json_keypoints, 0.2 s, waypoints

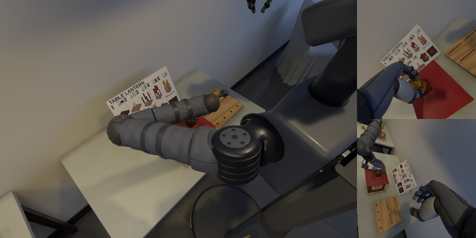R 481 -251 1459, 0 0 -100, 57 82 0, 20, tips 15 30 124, 21 64 126, 4 65 125, -12 65 121, -27 67 109. L 405 95 1090, 0 0 -100, -99 -10 0, 23, tips 16 -28 124, 23 -66 125, 6 -65 125, -10 -41 58, -22 -41 53. Base. Camera -34 435 1795, 52 -32 -79, -53 -85 0
{"right": {"points": [481.5, -251.7, 1578.7, 470.0, -267.8, 1458.6, 492.7, -235.1, 1458.7], "thumb": [15.4, 29.5, 124.4], "index": [21.3, 64.0, 125.5], "middle": [3.6, 64.5, 125.3], "ring": [-12.3, 64.6, 121.3], "little": [-27.0, 66.8, 108.9]}, "left": {"points": [405.5, 95.2, 1210.2, 383.8, 93.1, 1090.3, 426.5, 97.6, 1090.2], "thumb": [15.9, -28.0, 124.0], "index": [23.4, -66.4, 124.9], "middle": [6.5, -65.5, 124.7], "ring": [-9.8, -41.1, 58.1], "little": [-21.5, -40.5, 53.0]}, "base": [0.0, 0.0, 0.000]}

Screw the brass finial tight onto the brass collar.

{"right": {"points": [481.2, -250.9, 1578.9, 469.9, -267.1, 1458.9, 492.5, -234.5, 1458.9], "thumb": [15.4, 29.6, 124.4], "ring": [-12.2, 64.7, 121.3]}, "left": {"points": [405.6, 96.1, 1210.4, 392.2, 101.2, 1090.4, 418.6, 91.4, 1090.3], "thumb": [16.5, -41.9, 120.2], "index": [22.4, -60.3, 123.3], "middle": [6.3, -58.9, 122.2], "ring": [-9.8, -41.9, 56.5], "little": [-21.4, -41.2, 51.3]}}
